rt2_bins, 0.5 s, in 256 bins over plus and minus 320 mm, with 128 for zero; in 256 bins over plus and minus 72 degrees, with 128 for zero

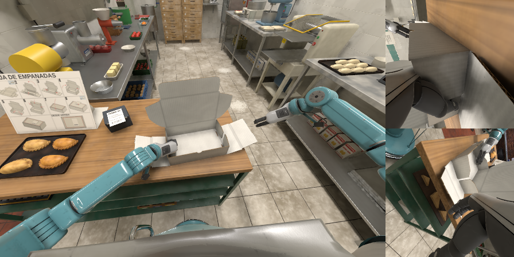R 523 -417 95, 48 -21 -85, 0 97 -24, 85, tips 15 -3 124, 21 97 125, 4 96 125. L 485 84 22, 74 18 -65, -19 98 5, 0, tips 13 -39 124, 20 -51 124, 2 -52 125. Base. Camera 119 -7 558, 65 -6 -76, -9 -100 0

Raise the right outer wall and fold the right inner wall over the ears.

0 127 142 112 137 128 133 30 128 128 128 128 128 128 128 128 128 128 128 128 128 128 128 255 129 128 128 128 128 128 128 128 128 128 128 128
